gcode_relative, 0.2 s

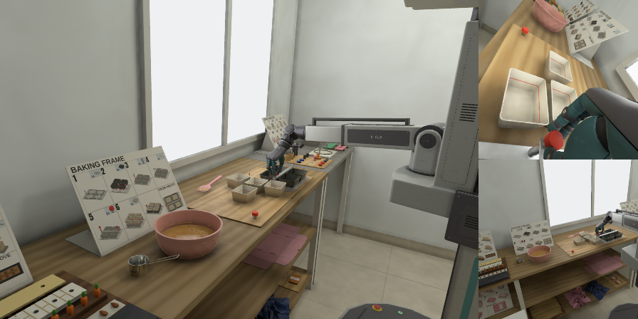R 708 93 90, -1 0 -100, 21 98 0, 17, tips 15 31 122, 24 63 123, 6 63 122, -8 30 74, -17 31 65. Base. Camera -222 1418 570, 64 -72 -25, -74 -67 4

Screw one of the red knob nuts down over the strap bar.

G91 G1 X-0.4 Y0.1 Z-0.2 A0.0 B0.0 C-9.6 S2.4
M100 (ring) 0.1 -0.5 -1.9
M100 (little) 0.0 -1.1 -2.5
